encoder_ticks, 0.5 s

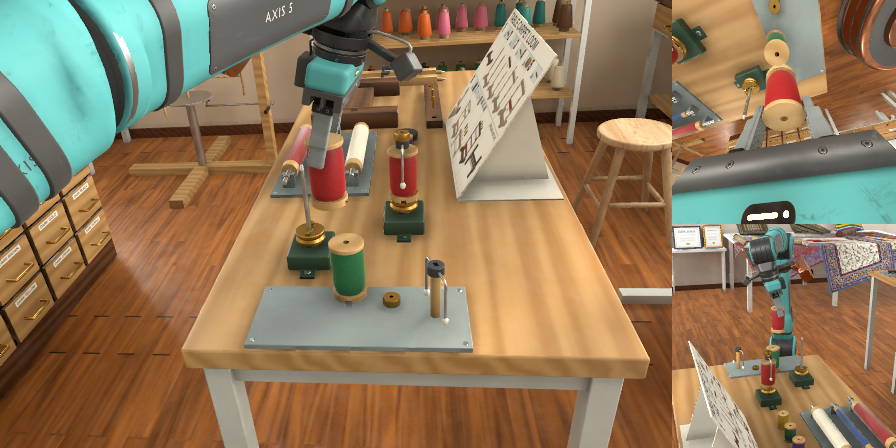R joints 8 13 75 14 97 -105, 770 -48 238, -5 25 -97, -99 -14 1, 48. Camera 163 -327 512, 79 35 -50, 36 -93 -8
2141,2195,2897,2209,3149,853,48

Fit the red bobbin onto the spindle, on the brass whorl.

2087,2244,2794,2217,3116,1169,38
